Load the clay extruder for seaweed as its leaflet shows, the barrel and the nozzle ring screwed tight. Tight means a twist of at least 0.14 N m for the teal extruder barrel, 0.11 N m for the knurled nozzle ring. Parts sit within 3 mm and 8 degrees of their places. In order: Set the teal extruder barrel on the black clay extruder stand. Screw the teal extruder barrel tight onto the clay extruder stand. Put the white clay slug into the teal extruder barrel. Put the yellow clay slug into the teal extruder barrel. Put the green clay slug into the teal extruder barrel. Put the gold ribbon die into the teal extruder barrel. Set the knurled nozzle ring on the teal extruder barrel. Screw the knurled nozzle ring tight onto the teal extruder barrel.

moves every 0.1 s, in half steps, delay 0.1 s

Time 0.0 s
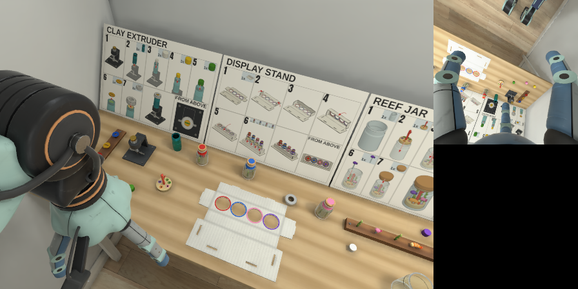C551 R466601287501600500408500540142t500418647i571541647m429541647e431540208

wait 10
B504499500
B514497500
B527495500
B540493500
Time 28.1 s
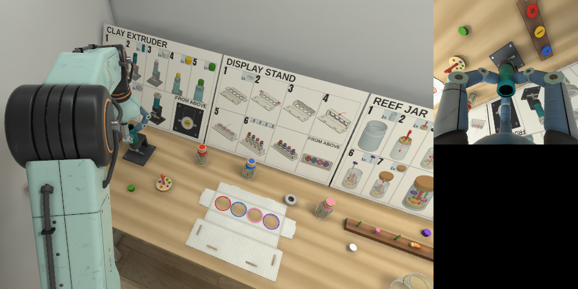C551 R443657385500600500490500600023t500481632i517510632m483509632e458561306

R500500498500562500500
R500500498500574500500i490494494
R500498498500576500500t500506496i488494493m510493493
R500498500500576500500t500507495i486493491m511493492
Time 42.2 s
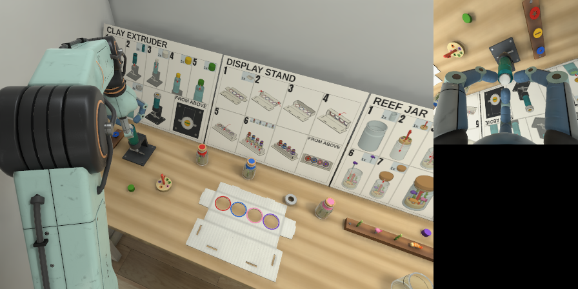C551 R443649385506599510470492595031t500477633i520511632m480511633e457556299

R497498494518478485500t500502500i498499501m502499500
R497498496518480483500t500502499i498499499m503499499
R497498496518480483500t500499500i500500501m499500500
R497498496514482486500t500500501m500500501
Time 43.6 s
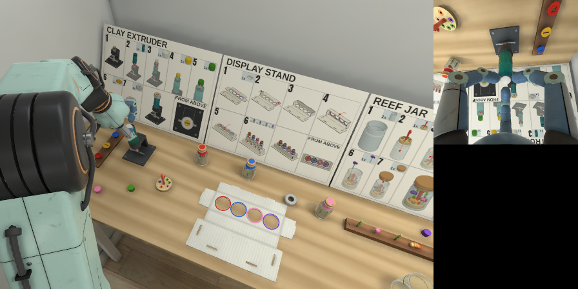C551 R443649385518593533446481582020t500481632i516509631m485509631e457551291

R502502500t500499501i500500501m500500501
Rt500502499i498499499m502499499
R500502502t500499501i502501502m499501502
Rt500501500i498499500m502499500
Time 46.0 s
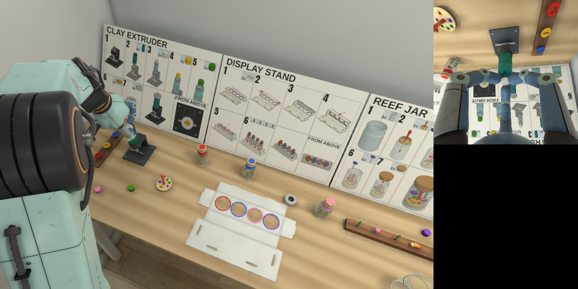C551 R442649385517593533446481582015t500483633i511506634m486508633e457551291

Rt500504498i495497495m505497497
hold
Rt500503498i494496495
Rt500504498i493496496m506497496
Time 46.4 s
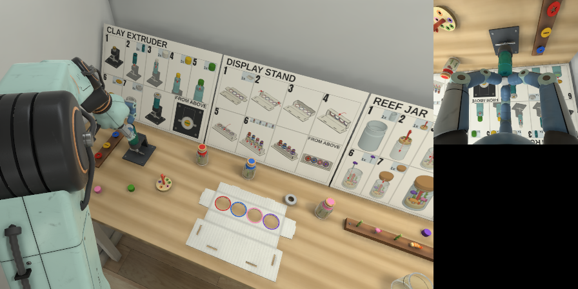C551 R442649385518593533446481582013t500484632i511506633m487508632e457551291

hold
hold
hold
R502500500m506496496
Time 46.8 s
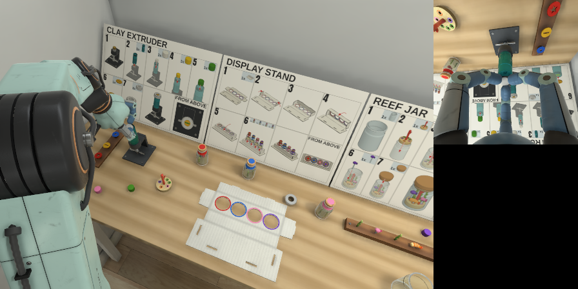C551 R442649385518593533446481582013t500484632i511506633m487508632e457551291

R500498500498500500500
R500496502494500503500
R502494502489500506500i494496496m505497496
R503494504481500509500t500503498i495497497m505498497
R501494506476500513500
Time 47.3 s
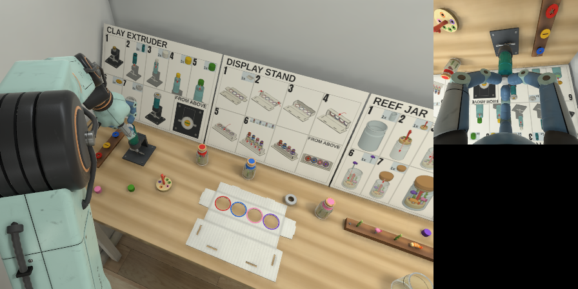C551 R442648385515595527446485583013t500484632i511506633m487507632e457552294

R501496506474500516500i496498498m503498499
R501498506474500514500m501499500
R501500504479500511500t500502500i497499499m502499500
R500500502t500503500i497498499m503499499
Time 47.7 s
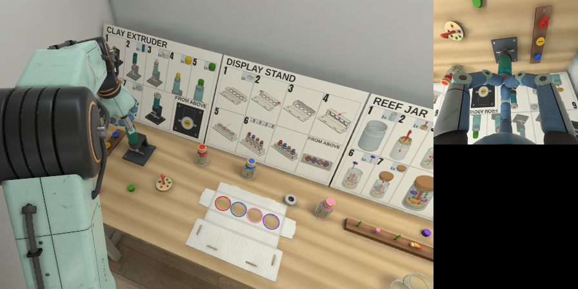C551 R442647385505600509447495585004t500487630i506503630m491505630e457557301

Rt500503502i498499502m502499502
Rt500503502i498499502m502499502
Rt500503502m503499502
Rt500505500m504498500
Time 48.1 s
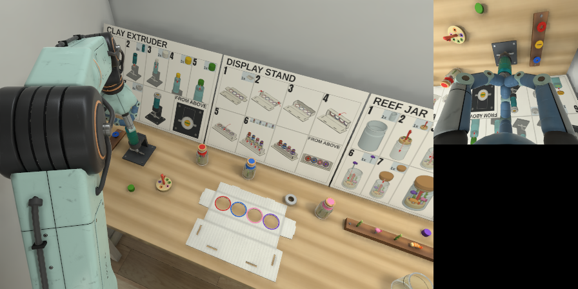C551 R442647385503600507447496585001t500490633i505502632m492504632e457557301

Rt500493500i511507500m493504500
Rt500486500i515509500m487508499
Rt500487500
Rt500493499m493504500
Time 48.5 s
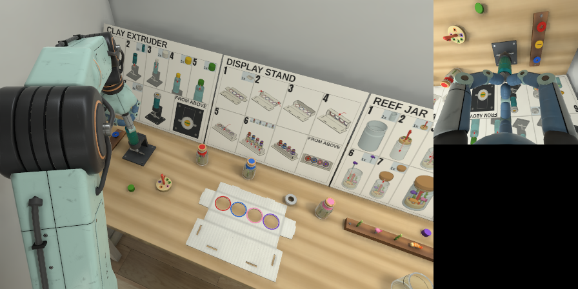C551 R442647385503600507447496585020t500481634i515509633m484509632e457557301

hold
hold
hold
hold
R500498500502486502500
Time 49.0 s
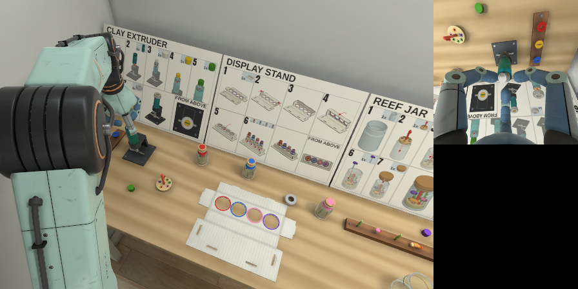C551 R442647385503600507447496585030t500477632i520511633m480511632e457557301

R500496500506472503500
R502496500509464505500
R502496500513460506500
R500498500515460506500
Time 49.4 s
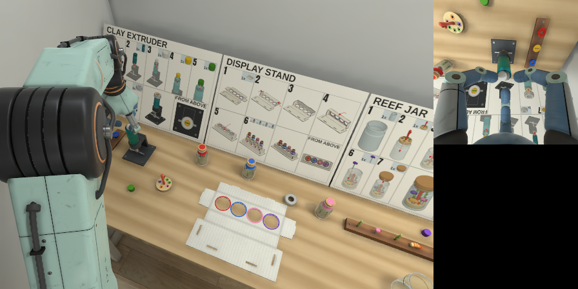C551 R442647385498599513428489569030t500477632i520511633m480511632e459555297

R500496502519460504500
R500498502521462503500
R500498502522462501500
R500500502524464501500
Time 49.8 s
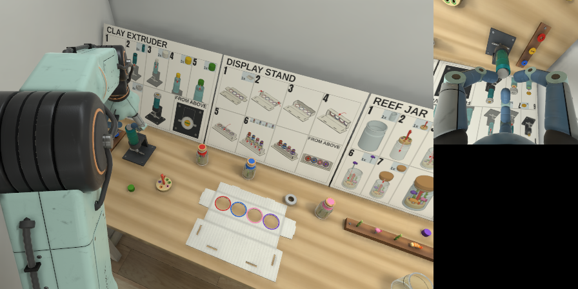C551 R442646386490596526412480542030t500477632i520511633m480511632e461551292

R500500502524466501500
R500502502526466499500
R500504502528468498500
R500506502522476499500
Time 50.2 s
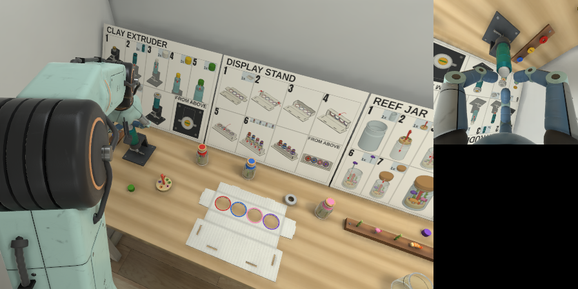C551 R442646387483591539405475517030t500477632i520511633m480511632e463549288

R500506502514486498500
R500506502508494499500
hold
hold
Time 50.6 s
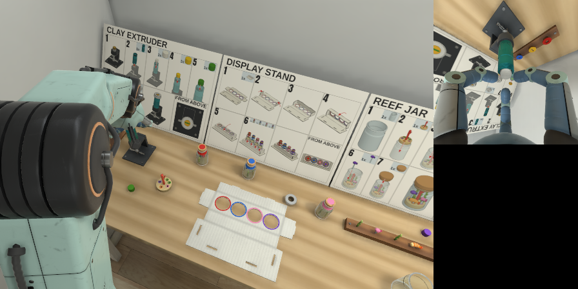C551 R442648388480587546403475505030t500477632i520511633m480511632e464548286

hold
R498502500
R498504500
R500504500
R500504500
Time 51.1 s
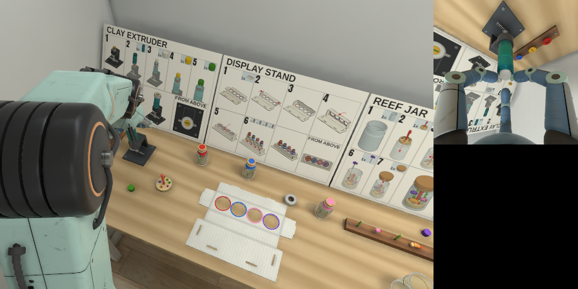C551 R442648388480587546403475506030t500477632i520511633m480511632e464548286

hold
hold
Rt500506500i495497499m504498500
hold
Ri500500499m504498500
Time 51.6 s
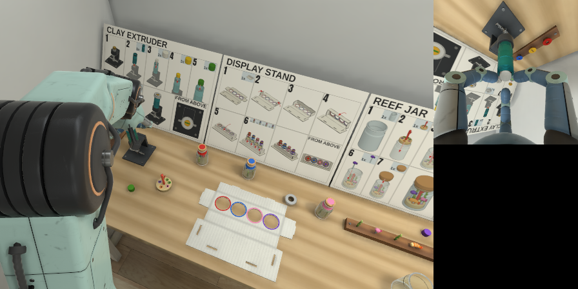C551 R442648388480587546403475506028t500478632i520511633m481511632e464549286

Rt500500499i497498498m501500499
R500502502t500502498i494496496m503499498
Rt500501498i495497497m501499498
Ri495497497m502499498
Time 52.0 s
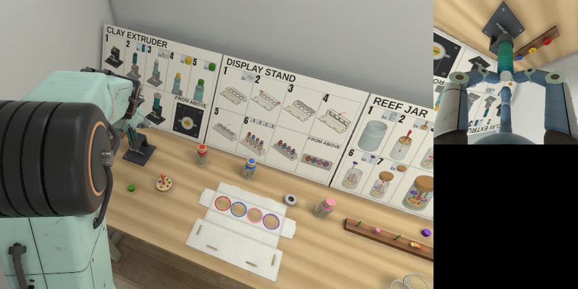C551 R442648388480587546403475506023t500481632i519511633m485509631e464549286

Ri499499500m499500500
Rt500502500i499498500m500500501
hold
Ri498498499
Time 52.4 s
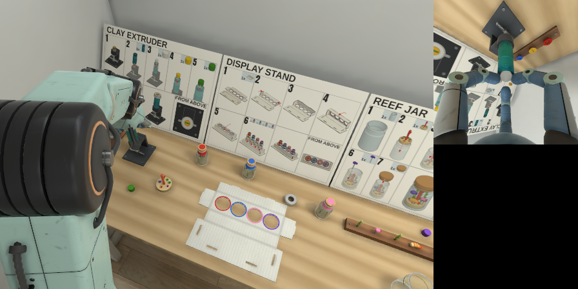C551 R442649388480587546403475506020t500481632i516510631m485509631e464549286

Rt500502499m501499500
hold
Rt500503499
hold
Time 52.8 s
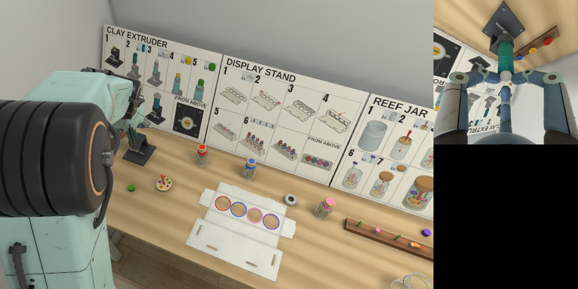C551 R442649388480587546403475506019t500482632i516510631m486508631e464549286

hold
R498498500
hold
R500496500498500498500
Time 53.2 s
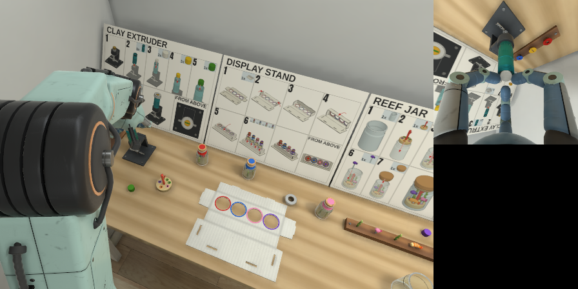C551 R442648388480587546403475506019t500482632i515510631m486508631e464549286

R500496500496500497500
R498496502491498495500
R497496504485498494500
R499498504479500491500i498496500m501500500
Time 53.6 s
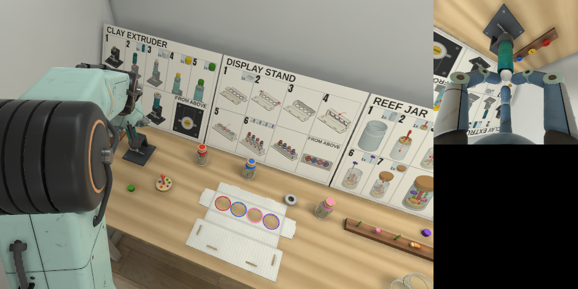C551 R442647388482589541403478506018t500483632i515510632m486508631e463549287

R499500504472500488500i497498499
R499502504468500486500t500499501i500501502m499501502
R499504504468500486500
R498502502481500491500
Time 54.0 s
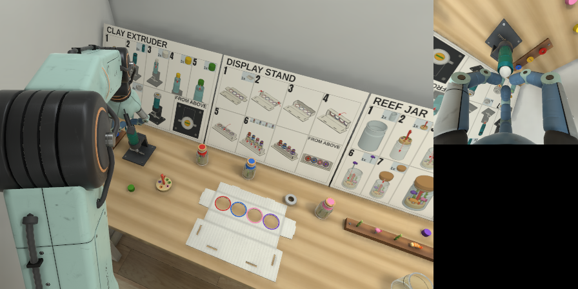C551 R442648388492598518401490510016t500484632i514508632m486508632e460555297

R498500500494500497500
Ri501500500
hold
Rt500498500i502501500m498501500
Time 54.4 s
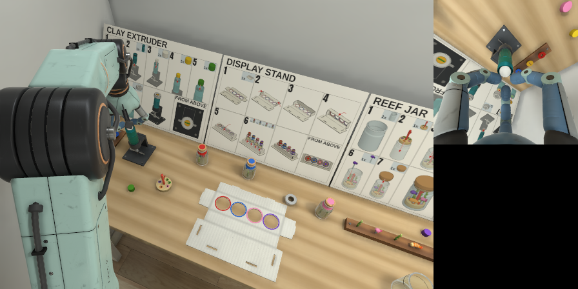C551 R441648388493599515401492511018t500483632i515509633m486508633e459556299

Rt500494500i505503500m495503500
R500498500
hold
hold
hold
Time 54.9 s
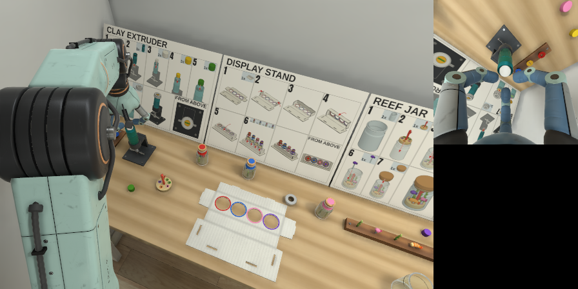C551 R441648388493599515401492511029t500477632i520512633m481511633e459555299

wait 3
R502502498
R503504496
R503504496
R503506496
hold
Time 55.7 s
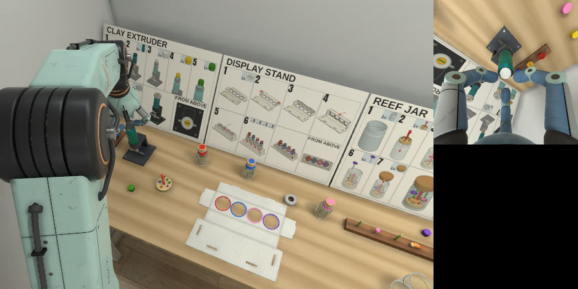C551 R442648387493599515401492511029t500477632i520512633m481511633e460555298

R500502498
hold
R500500500
hold
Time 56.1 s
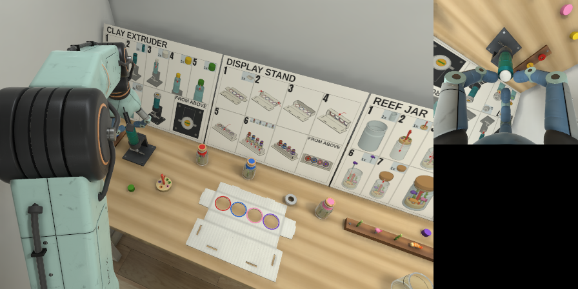C551 R442649387493599515401492511029t500477632i520512633m481511633e460555298

hold
R500502500502502502500
R500504500t500506500i496497500m505497500
hold
Ri495497500
Rt500500499i498499498m502499498
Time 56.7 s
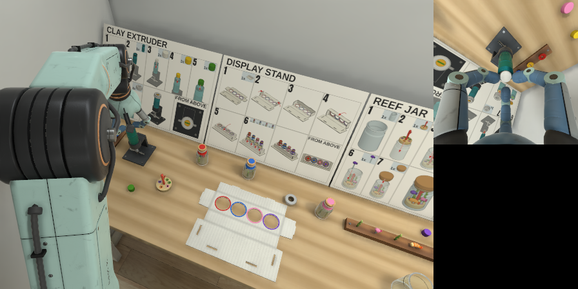C551 R442649387493598517401491511021t500481633i517510633m485509633e460555298

Rt500502498i496497497m504498497
Rm503498497
Rt500502499i499498499m500500499
hold
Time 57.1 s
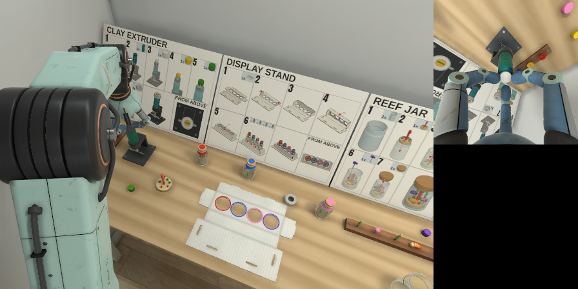C551 R442649387493598516401491511018t500481632i515510632m488507630e460555298

hold
Rt500503499i498497499m501499501
hold
hold
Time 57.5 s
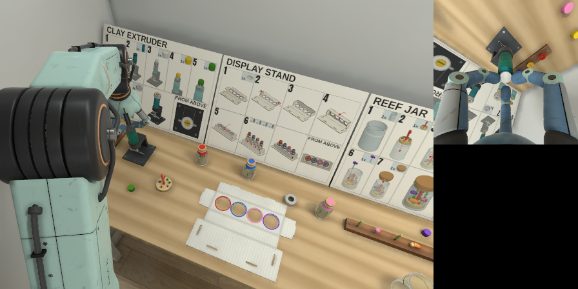C551 R442649387493598517401491511019t500482632i515510632m487507631e460555298

hold
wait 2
R500498500
R500496500
hold
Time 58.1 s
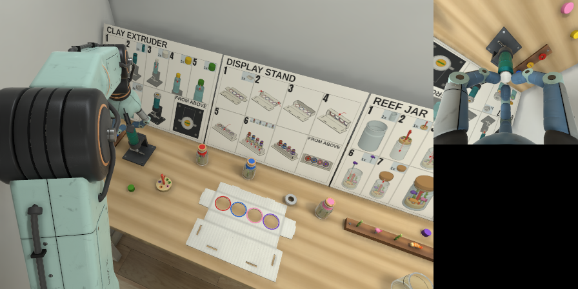C551 R442649387493598517401491511018t500482633i516510633m488507631e460555298

R500498500
R500498500i499496499
hold
hold
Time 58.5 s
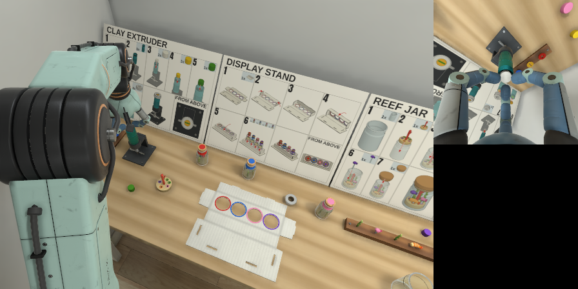C551 R442649387493598517401491511018t500482633i516510633m488507631e460555297

Rm499501500
hold
hold
R500498502498500498500
R500496502496500499500
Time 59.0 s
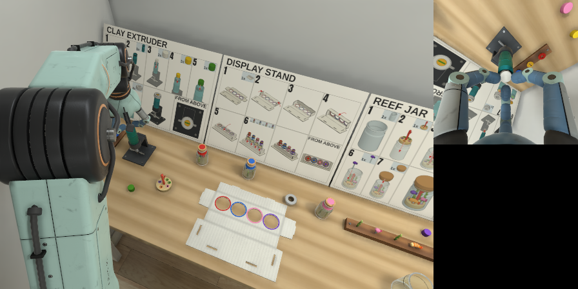C551 R442649387493598517401491511019t500482633i516509633m487507631e460555297

R500498502490500497500
R500498502485500496500
R499500504479500495500
R499500504475500493500
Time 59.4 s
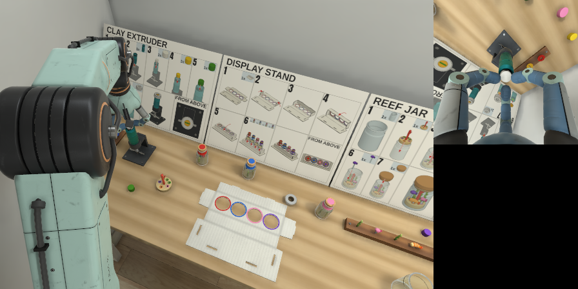C551 R442648387495599510401494512019t500482633i516509633m487508631e459557301

R499502504471500492500t500503498i497496498m501499499
R498502502468500490500
R499504504468500490500i497496497m502499499
R499504504471500492500t500504498i496495497m502499499
